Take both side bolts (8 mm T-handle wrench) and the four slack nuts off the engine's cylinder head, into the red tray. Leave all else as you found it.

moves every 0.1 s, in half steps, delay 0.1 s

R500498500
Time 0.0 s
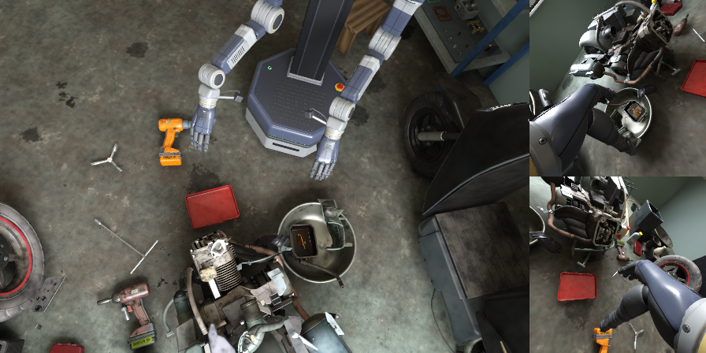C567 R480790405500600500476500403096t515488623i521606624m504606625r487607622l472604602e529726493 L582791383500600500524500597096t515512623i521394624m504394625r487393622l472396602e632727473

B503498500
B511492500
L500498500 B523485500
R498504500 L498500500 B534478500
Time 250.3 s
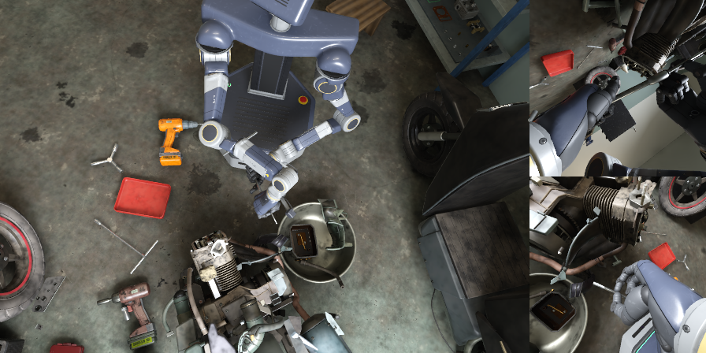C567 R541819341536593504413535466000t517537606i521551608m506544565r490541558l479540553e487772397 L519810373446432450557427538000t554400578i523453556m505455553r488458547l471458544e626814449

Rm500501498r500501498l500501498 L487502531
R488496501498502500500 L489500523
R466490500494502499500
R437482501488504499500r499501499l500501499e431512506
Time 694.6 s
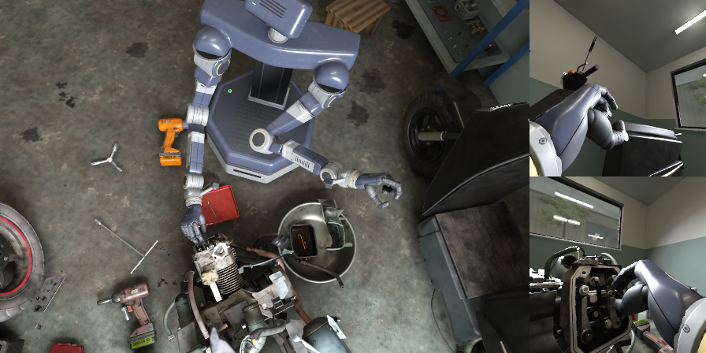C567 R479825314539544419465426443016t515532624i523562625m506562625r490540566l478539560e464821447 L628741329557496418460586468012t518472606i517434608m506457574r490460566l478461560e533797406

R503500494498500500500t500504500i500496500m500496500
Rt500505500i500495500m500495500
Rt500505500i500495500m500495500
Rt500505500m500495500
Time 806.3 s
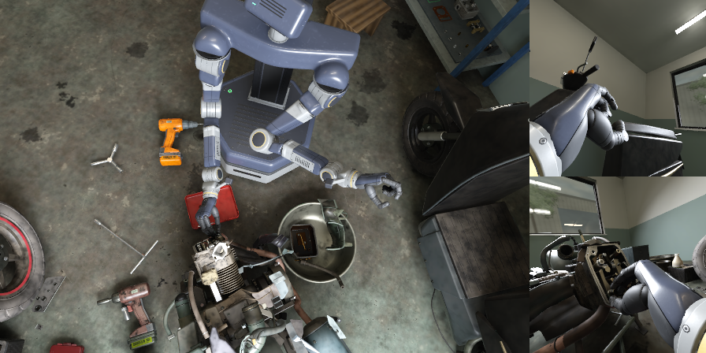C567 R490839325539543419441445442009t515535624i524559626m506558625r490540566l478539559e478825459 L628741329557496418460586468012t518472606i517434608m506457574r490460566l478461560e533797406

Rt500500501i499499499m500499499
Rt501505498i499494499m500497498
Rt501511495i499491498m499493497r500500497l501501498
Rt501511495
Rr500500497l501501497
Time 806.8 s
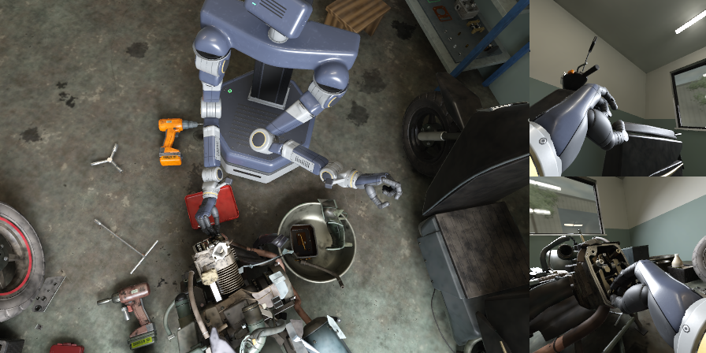C567 R489839325539543419441444442004t514537624i524558626m506555625r490540564l479539558e478825458 L628741329557496418460586468012t518472606i517434608m506457574r490460566l478461560e533797406

Rt502509497m500496499r500500497
Rt503510497l500500498
Rt503512496i498492497m500495498r500500497l500500498
Rt503514496i498491497l500500498
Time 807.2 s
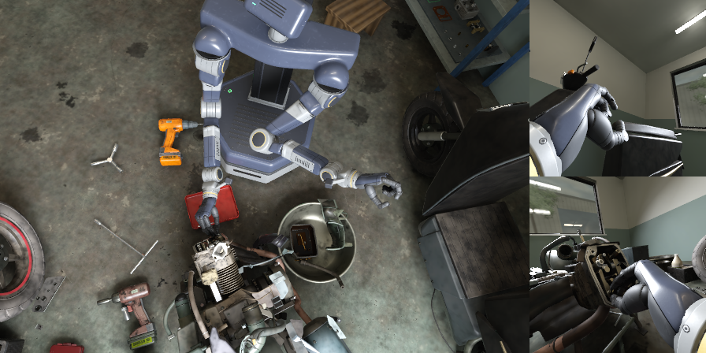C567 R489839325539543419441444442004t514537623i524558625m506555625r490540561l479540555e478825458 L628741329557496418460586468012t518472606i517434608m506457574r490460566l478461560e533797406

Rt503514495m500494497r500501497l500501498
R502498500497498506500t503515495i498490497l500501498
R500498498490490519500r500501498l500501498
R500496498485482530500
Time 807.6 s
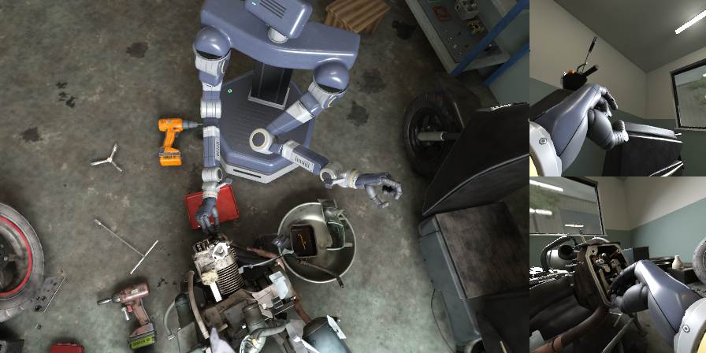C567 R489839325538543418443441442003t514538624i525557626m506554624r490541558l478541552e478825458 L628741329557496418460586468012t518472606i517434608m506457574r490460566l478461560e533797406

R502498500482480536500
R502498500482480538500t503514495m500496498r499501499l500501499e465496486
R502496500476474550500t502512496i497491497m500497499
R502498500466464569500t502513495i497490496m500496498r500501499
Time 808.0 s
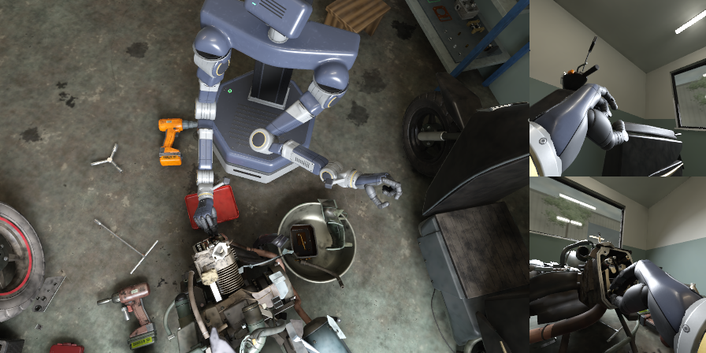C567 R489839325538543418471421445003t515538624i525557626m506554624r490542556l478542551e472824456 L628741329557496418460586468012t518472606i517434608m506457574r490460566l478461560e533797406

R502498500463456578500t503515494i497489496m500495498r500501499
R502500500463454582500t503516494
R504500500461456582500
R504500502461456582500
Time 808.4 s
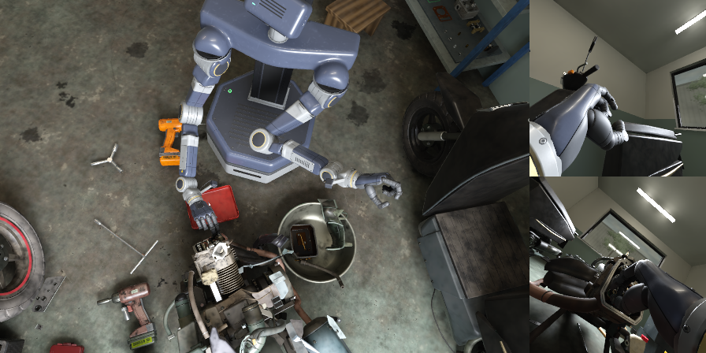C567 R489839325539543418536411471003t515538623i524558626m506554625r490543555l478542551e458820447 L628741329557496418460586468012t518472606i517434608m506457574r490460566l478461560e533797406

R504502502461456582500
R504502502463456582500
R504502502463456584500
R504504502461456584500
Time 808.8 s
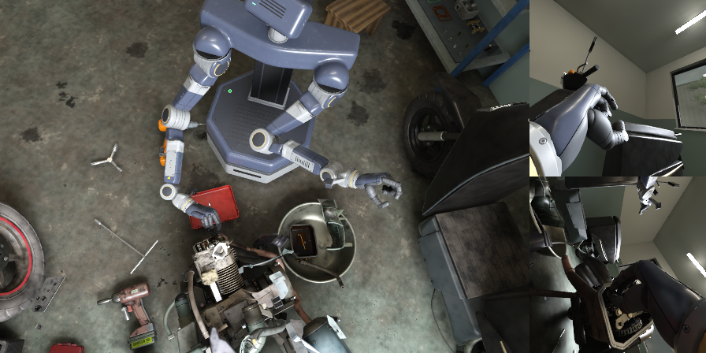C567 R489838325539543418585448514003t515538623i524558626m506554625r490543555l478542551e445810435 L628741329557496418460586468012t518472606i517434608m506457574r490460566l478461560e533797406

R502504502461456582500
R502504502463458582500
R502504502463458584500
R500504502461456584500
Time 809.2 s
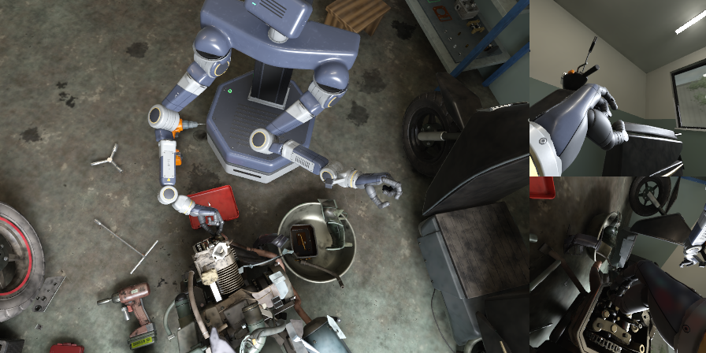C567 R489838325539543419586514549003t515538624i524558626m506554625r490543555l478542551e436798426 L628741329557496418460586468012t518472606i517434608m506457574r490460566l478461560e533797406

R500504500461456582500
R498504500461458582500
R498504500461458582500
R498504500461458582500m500497499
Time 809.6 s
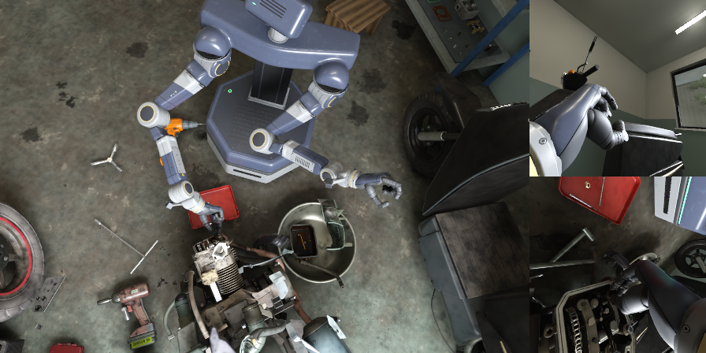C567 R490838325539543419540572557003t514537624i524557626m506553625r490543555l478542551e430784420 L628741329557496418460586468012t518472606i517434608m506457574r490460566l478461560e533797406

R496502500461458582500e500438464
R496502500461458580500t503515495i498491496m500498499
R498500498472470557500t501507498i499496498m500499499
R498498498487488525500t501500500i500501500m500501500
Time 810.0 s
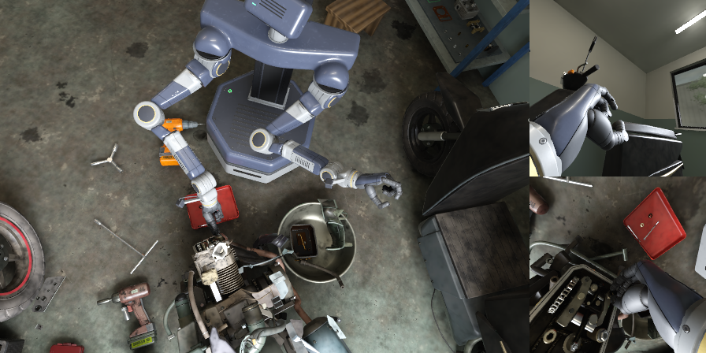C567 R490838326539543419474590535003t514537624i524556625m506553625r490543555l478542551e429770412 L628741329557496418460586468012t518472606i517434608m506457574r490460566l478461560e533797406

Rt500499500i500502500m500502500
Rt501498500i500503500m500503500
Rt501497500i500505501m500503500
Rm500503500
